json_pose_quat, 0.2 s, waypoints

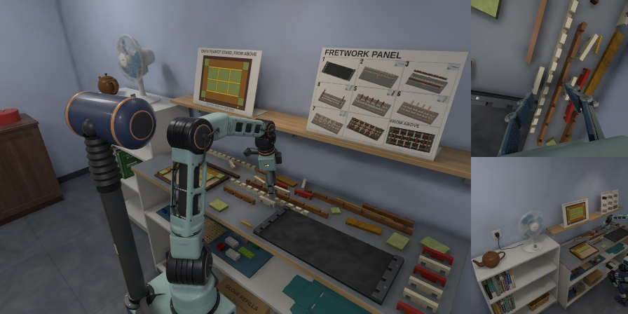R 520 87 69, 24 2 -97, 80 56 21, 76. Base. Camera -286 -521 694, 63 64 -43, 70 -72 -4
{"arm": {"position": [0.520, 0.087, 0.069], "rotation": [0.104, 0.462, 0.878, 0.065], "gripper": 0.076}, "base": [0.000, 0.000, 0.000]}

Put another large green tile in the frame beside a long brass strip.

{"arm": {"position": [0.535, 0.027, 0.069], "rotation": [0.130, 0.425, 0.894, 0.057]}}
